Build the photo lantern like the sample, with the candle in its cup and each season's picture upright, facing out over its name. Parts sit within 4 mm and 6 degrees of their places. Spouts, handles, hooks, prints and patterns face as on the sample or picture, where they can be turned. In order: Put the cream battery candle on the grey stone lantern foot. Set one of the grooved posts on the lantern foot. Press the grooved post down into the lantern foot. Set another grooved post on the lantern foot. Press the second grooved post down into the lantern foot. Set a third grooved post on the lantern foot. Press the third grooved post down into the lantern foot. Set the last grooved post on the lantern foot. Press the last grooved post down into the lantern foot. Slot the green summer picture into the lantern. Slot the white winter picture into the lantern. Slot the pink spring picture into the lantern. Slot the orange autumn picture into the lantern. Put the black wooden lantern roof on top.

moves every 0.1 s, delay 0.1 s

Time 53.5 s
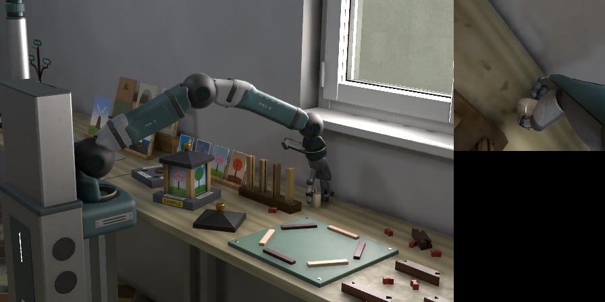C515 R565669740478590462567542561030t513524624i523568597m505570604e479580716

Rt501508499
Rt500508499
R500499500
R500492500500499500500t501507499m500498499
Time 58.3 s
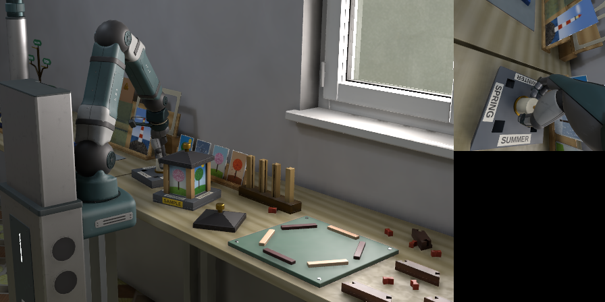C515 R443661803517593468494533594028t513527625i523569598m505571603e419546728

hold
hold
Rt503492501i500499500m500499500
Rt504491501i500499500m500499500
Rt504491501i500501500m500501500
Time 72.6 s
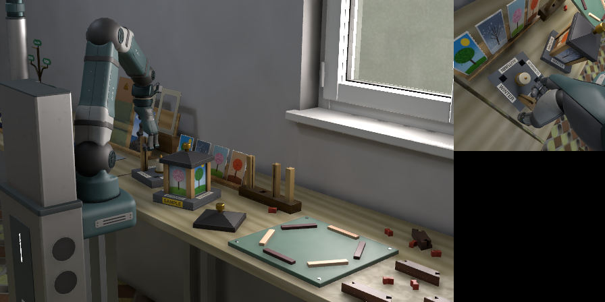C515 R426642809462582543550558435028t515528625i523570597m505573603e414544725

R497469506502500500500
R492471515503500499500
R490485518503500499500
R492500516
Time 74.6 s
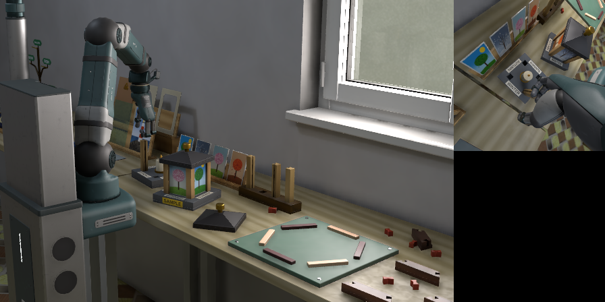C515 R425630815465580549546560435028t515528625i523570597m505572603e413543723

R549497468500518500500
R550500466500519500500
R551500466500519500500
R551500466500519500500
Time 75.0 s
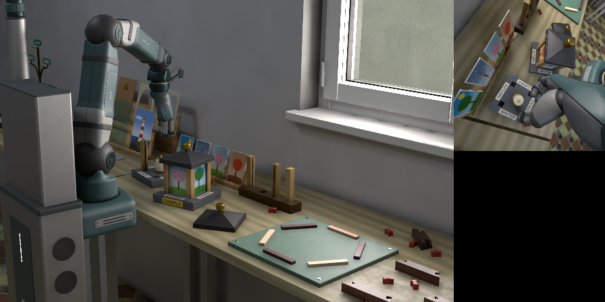C515 R446628802480580557527560425028t515528625i523570597m505572603e415541714

R551501466500519500500
R551501466500519500500
R552500465499519500500
R552500465499519500500
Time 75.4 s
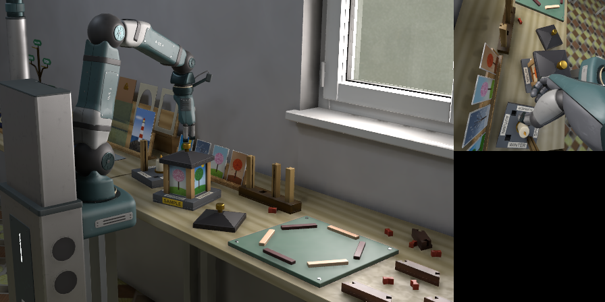C515 R469628787496580560506561421028t515528625i523570597m505572603e418540709

R552501465500519500500
R551501466500519500500
R551501466500519500500
R552501466500519500500
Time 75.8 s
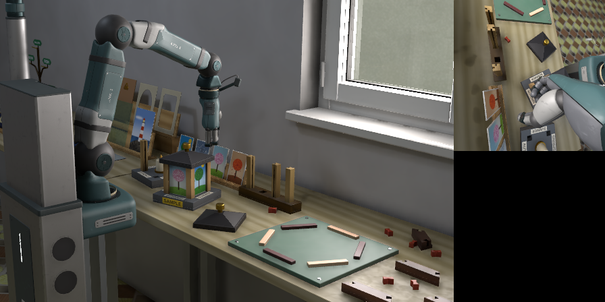C515 R492628772513580559483560422028t515528625i523570597m505572603e424541709

R552501465500519500500
R551500465500519500500
R551500465500519500500
R550501466500518499500
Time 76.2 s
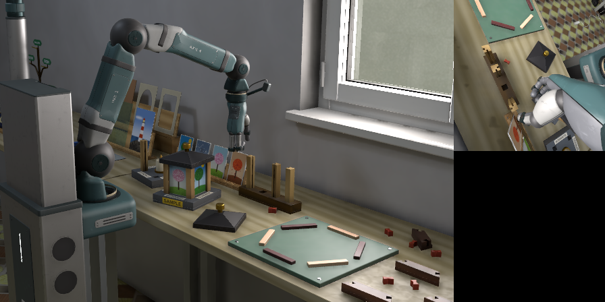C515 R515628757528580553462560429028t515528625i523570597m505572603e434543709

R547502469500517499500
R535507477500513499500
R521512486500508500500
R509512494500505500500
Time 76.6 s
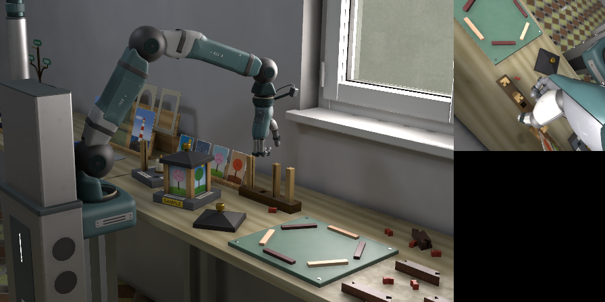C515 R534629744540580545447560440028t515528625i523570597m505572603e446548709

R503509498
hold
R500502500
hold
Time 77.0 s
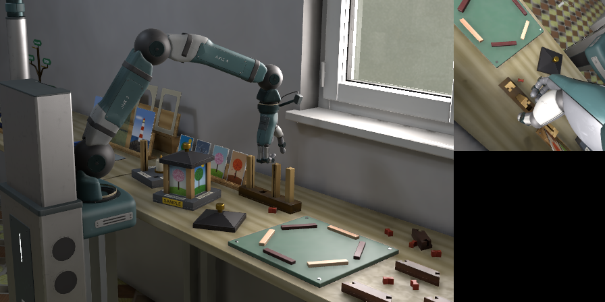C515 R537633742542580543444560443028t515528625i523570597m505572603e448550709

hold
R500508501
R500517501
R500523501
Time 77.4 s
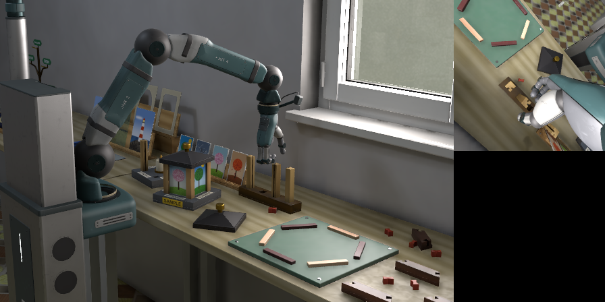C515 R537634742542580543444560443028t515528625i523570597m505572603e449550710

R501524501
R502519502
R503513503
R502506502
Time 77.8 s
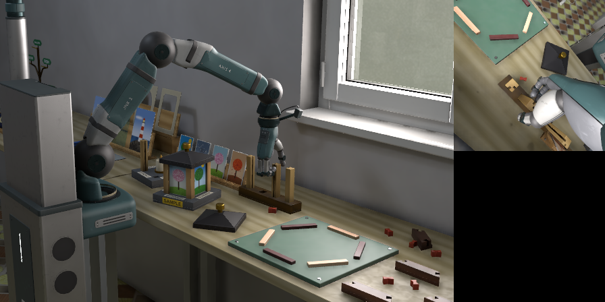C515 R538644743542580543444560443028t515528625i523570597m505572603e452552711

hold
hold
Rt499505500
Rt500509498
Rt500510497
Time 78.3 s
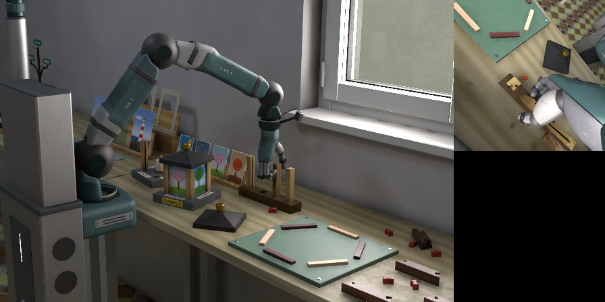C515 R538646744542580543444560443027t515529625i523570597m505572603e453553711

Rt501510497
Rt501509497
Rt502508497
Rt502508497
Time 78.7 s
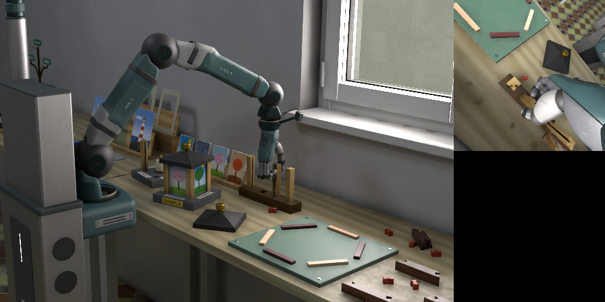C515 R538646744542580543444560443015t516541622i523570597m505572603e453553711

Rt502508496
Rt501509496
hold
Rt501509496i500499500
